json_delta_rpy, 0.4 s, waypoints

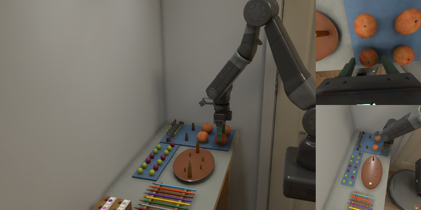R 446 -154 56, 0 0 -100, 2 -100 0, 72. Camera 183 1209 703, 36 -87 -34, -93 -37 -5

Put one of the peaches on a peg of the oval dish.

{"arm": {"position": {"x": 0.0, "y": 0.0, "z": -18.0}, "rotation": {"roll": 0.0, "pitch": -0.2, "yaw": 0.0}}}
